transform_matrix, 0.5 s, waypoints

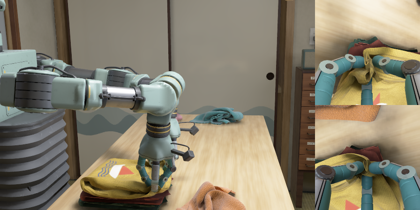R 596 -207 885, -11 13 -99, -77 -64 1, 9, tips 0 -15 144, 11 5 143, -10 5 143. L 588 -64 884, -10 -14 -99, 79 -62 1, 13, tips 0 17 145, 12 -5 144, -11 -8 144. Base. Camera 796 -1118 1290, -20 96 -20, 98 19 -3
right matrix: 0.631 -0.768 -0.115 0.596 -0.757 -0.641 0.126 -0.207 -0.170 0.007 -0.985 0.885; gripper: 0.009; thumb: 0.000 -0.015 0.144; index: 0.011 0.005 0.143; middle: -0.010 0.005 0.143
left matrix: 0.610 0.786 -0.100 0.588 0.774 -0.618 -0.139 -0.064 -0.171 0.008 -0.985 0.884; gripper: 0.013; thumb: 0.000 0.017 0.145; index: 0.012 -0.005 0.144; middle: -0.011 -0.008 0.144
base: 0.000 0.000 0.000

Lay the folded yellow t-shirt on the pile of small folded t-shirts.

right matrix: 0.641 -0.762 -0.091 0.601 -0.756 -0.647 0.092 -0.209 -0.129 0.010 -0.992 0.888; gripper: 0.057; thumb: 0.000 -0.036 0.147; index: 0.031 0.018 0.146; middle: -0.032 0.018 0.146
left matrix: 0.607 0.791 -0.075 0.593 0.784 -0.612 -0.102 -0.062 -0.127 0.003 -0.992 0.885; gripper: 0.063; thumb: 0.000 0.036 0.146; index: 0.031 -0.018 0.146; middle: -0.040 -0.023 0.146
